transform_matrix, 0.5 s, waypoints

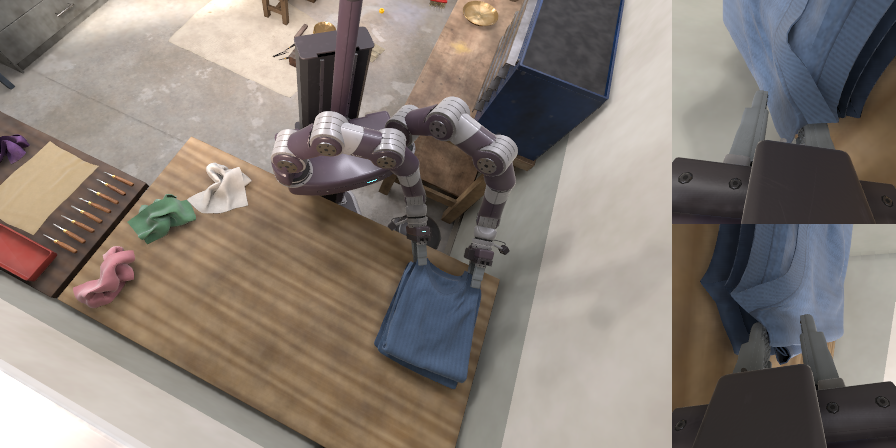R 452 157 872, 88 -14 -45, 45 -5 89, 30. L 578 303 873, 79 -42 -45, -39 22 -89, 30. Base. Camera 596 -271 1884, -33 17 -93, 30 95 7
right matrix: 0.147 0.446 0.883 0.452 0.989 -0.051 -0.138 0.157 -0.016 0.894 -0.449 0.872; gripper: 0.030
left matrix: -0.470 -0.391 0.791 0.578 -0.882 0.216 -0.418 0.303 -0.007 -0.895 -0.447 0.873; gripper: 0.030
base: 0.000 0.000 0.000

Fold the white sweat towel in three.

right matrix: -0.133 0.565 0.814 0.391 0.991 0.088 0.101 0.182 -0.015 0.820 -0.572 0.888
left matrix: -0.443 -0.507 0.739 0.525 -0.897 0.260 -0.358 0.342 -0.010 -0.822 -0.570 0.889
base: 0.000 0.000 0.001
